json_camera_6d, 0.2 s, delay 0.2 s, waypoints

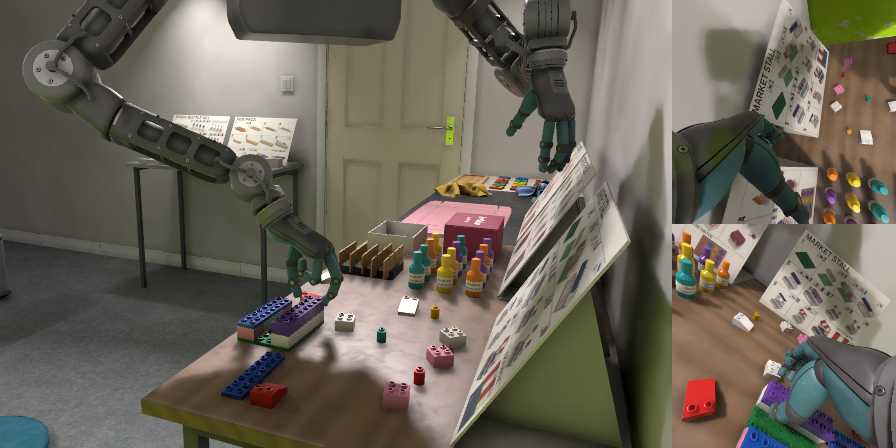R -40 118 955, 2 98 22, 91 7 -40, 41, tips 14 18 124, 23 74 125, 6 74 125, -10 42 59. L 346 -138 993, -17 77 62, -30 -64 71, 96, tips 15 12 123, 21 -106 124, 4 -106 125, -13 -107 122. Base. Camera 390, 2 -97 -22
{"right": {"position": [-0.040, 0.118, 0.955], "rotation": [0.407, -0.206, 0.890, 0.913, 0.071, -0.402], "gripper": 0.041, "thumb": [0.014, 0.018, 0.124], "index": [0.023, 0.074, 0.125], "middle": [0.006, 0.074, 0.125], "ring": [-0.010, 0.042, 0.059]}, "left": {"position": [0.346, -0.138, 0.993], "rotation": [-0.939, 0.061, -0.337, -0.296, -0.640, 0.709], "gripper": 0.096, "thumb": [0.015, 0.012, 0.123], "index": [0.021, -0.106, 0.124], "middle": [0.004, -0.106, 0.125], "ring": [-0.013, -0.107, 0.122]}, "base": [0.000, 0.000, 0.000]}

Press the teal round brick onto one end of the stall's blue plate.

{"right": {"position": [-0.039, 0.107, 0.953], "rotation": [0.407, -0.207, 0.890, 0.913, 0.071, -0.401], "gripper": 0.041, "thumb": [0.015, 0.018, 0.124], "index": [0.023, 0.075, 0.125], "middle": [0.006, 0.075, 0.125], "ring": [-0.010, 0.041, 0.065]}, "left": {"position": [0.346, -0.137, 0.993], "rotation": [-0.939, 0.062, -0.337, -0.298, -0.634, 0.714], "gripper": 0.096, "thumb": [0.015, 0.012, 0.123], "index": [0.021, -0.106, 0.124], "middle": [0.004, -0.106, 0.125], "ring": [-0.013, -0.107, 0.122]}, "base": [0.000, 0.000, 0.000]}
